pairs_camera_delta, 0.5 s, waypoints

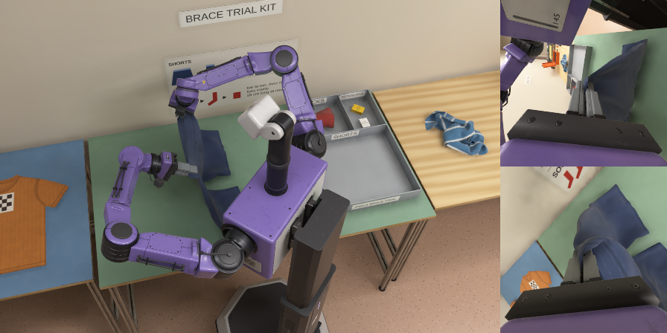R -260 -198 1955, -24 31 92, 93 35 12, 8. L -194 16 1767, 87 17 47, -47 59 66, 7. Base. Camera 1770, 1 -60 -80

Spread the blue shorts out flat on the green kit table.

R: position x=+0 y=-1 z=-1 rotation rx=+0.1 ry=+0.0 rz=+0.0 grip=+1 | L: position x=+1 y=+0 z=-1 rotation rx=+0.0 ry=+0.1 rz=+0.0 grip=-2 | base forward=+0 left=+0 turn_left=+0.0
